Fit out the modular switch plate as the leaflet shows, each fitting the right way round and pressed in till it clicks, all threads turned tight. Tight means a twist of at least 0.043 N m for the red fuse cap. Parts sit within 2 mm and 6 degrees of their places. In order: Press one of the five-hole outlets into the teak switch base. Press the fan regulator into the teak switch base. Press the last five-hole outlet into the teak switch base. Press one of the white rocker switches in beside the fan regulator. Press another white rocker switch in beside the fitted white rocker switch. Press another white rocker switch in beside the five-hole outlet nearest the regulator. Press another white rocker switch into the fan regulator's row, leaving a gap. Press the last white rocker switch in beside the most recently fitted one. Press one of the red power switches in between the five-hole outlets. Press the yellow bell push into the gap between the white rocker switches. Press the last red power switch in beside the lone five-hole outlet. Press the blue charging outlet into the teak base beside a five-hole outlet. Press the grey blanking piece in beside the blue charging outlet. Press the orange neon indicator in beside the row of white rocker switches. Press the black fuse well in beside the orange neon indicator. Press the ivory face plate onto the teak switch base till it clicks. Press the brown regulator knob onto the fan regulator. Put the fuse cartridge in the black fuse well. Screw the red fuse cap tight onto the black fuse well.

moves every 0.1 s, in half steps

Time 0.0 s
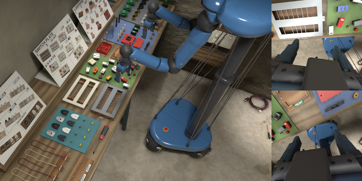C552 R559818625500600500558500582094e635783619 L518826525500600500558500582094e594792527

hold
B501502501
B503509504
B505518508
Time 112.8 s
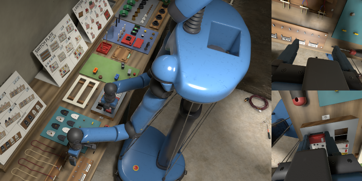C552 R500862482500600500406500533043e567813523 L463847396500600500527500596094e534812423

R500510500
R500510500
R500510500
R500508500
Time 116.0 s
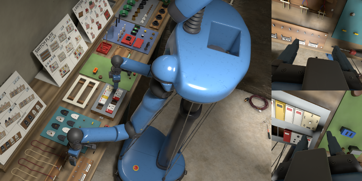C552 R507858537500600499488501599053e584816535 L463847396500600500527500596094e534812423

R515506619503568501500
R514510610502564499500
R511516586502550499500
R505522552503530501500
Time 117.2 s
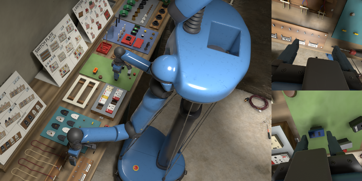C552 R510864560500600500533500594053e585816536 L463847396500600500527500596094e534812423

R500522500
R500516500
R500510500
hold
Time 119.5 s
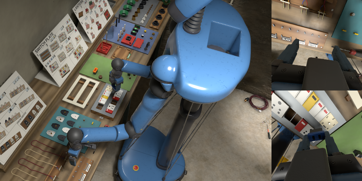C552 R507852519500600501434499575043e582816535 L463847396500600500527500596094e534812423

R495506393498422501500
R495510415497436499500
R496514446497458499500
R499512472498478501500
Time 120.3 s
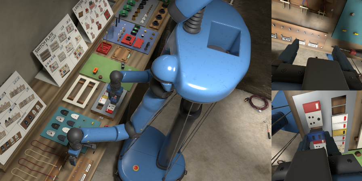C552 R507855500500600500406500534043e577815531 L463847396500600500527500596094e534812423

R500502500
R500506500
R500508500
R500510500
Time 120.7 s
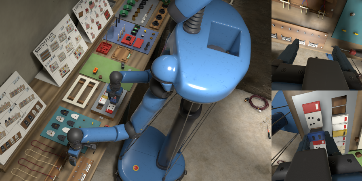C552 R506856500500600501406500534043e578815531 L463847396500600500527500596094e534812423

R500510500
R500510500
R500510500
R500512500
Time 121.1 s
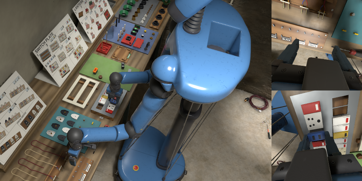C552 R506859500500600501406500534043e578815532 L463847396500600500527500596094e534812423

R500512500
R503510501
R503508501
R500510500
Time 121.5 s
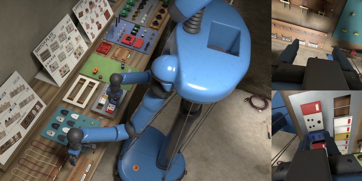C552 R506861500500600501406500534043e579815532 L463847396500600500527500596094e534812423

R500512500
R500510500
R500510500
R500510500
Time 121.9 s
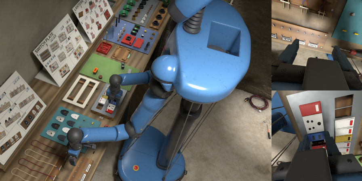C552 R506864500500600501406500534043e579815532 L463847396500600500527500596094e534812423

R500510500
R500508500
R500508500
R500510500
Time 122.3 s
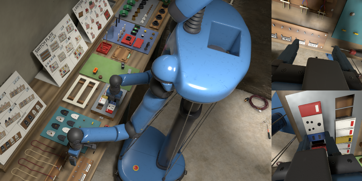C552 R506865500500600500406500534043e579815532 L463847396500600500527500596094e534812423

R501514502
R501518502
R501520502
R501524502
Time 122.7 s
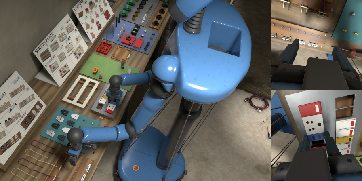C552 R506865500499600500406499534043e579815532 L463847396500600500527500596094e535812423

R500526500
R498500501
hold
R500500500
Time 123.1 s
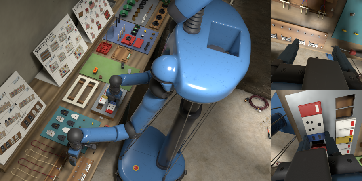C552 R506865500500600500406500534043e579816532 L463847396500600500527500596094e535813423

R500500500500500500500
hold
hold
R500500500500500500510
hold
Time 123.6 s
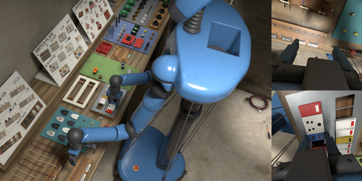C552 R506865500500600500406500534043e579815532 L463847396500600500527500596094e534812423

hold
hold
hold
hold
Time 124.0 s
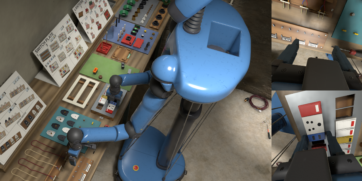C552 R506865500500600500406500534053e579815532 L463847396500600500527500596094e534812423

R500492500
R500472500
R505462511500506500500
R512470537500520500500
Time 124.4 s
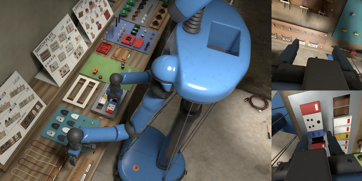C552 R507860500499600500406499535053e579815532 L463847396500600500527500596094e534812423

R522484567500536500500
R531492596500550500500
R539498615500560500500
R542500620500564500500
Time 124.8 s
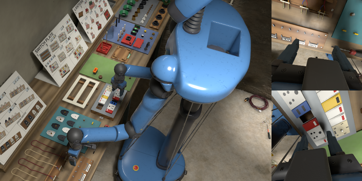C552 R513858520500600500425500566053e590816536 L463847396500600500527500596094e534812423

R540500620502566499500
R540500620502566499500
R541502621502566499500
R541502621502566499500
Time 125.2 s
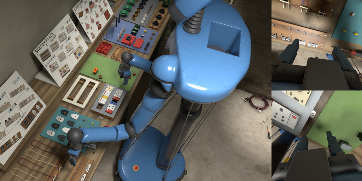C552 R521858543500600499460501592053e599815533 L463847396500600500527500596094e534812423

R538502618502562499500
R536506610503558498500
R530514595503550498500
R520522563503534501500
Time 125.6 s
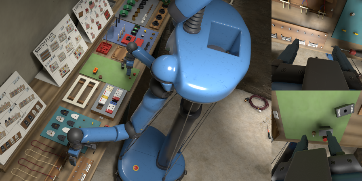C552 R530860570500600499509501600053e597815529 L463847396500600500527500596094e534812423

R510520534503518501500
R503512515
R500504504502502499500
R500500500
